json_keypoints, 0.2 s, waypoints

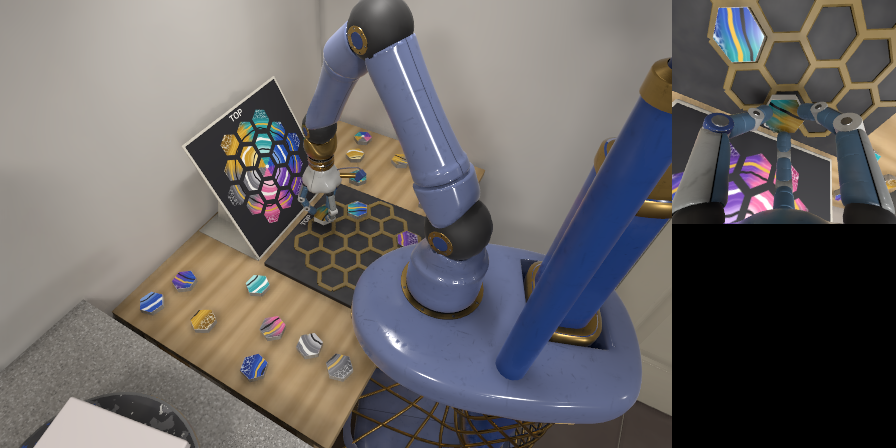R 345 -237 73, -1 1 -100, 38 93 0, 34, tips 0 -24 146, 23 13 147, -22 12 147. Base. Camera 168 542 892, 12 -66 -74, -99 -17 -1
{"arm": {"points": [345.2, -237.4, 192.9, 334.4, -261.7, 72.8, 354.9, -211.6, 73.0], "thumb": [0.0, -23.6, 146.3], "index": [23.0, 13.0, 147.1], "middle": [-21.9, 12.4, 147.0]}, "base": [0.0, 0.0, 0.000]}

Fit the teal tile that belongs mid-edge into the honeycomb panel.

{"arm": {"points": [349.2, -232.4, 185.8, 341.5, -250.2, 65.7, 355.7, -213.2, 65.8], "thumb": [0.0, -13.0, 141.9], "index": [8.5, 4.6, 140.5], "middle": [-6.5, 4.1, 140.3]}, "base": [0.1, -0.1, 0.000]}
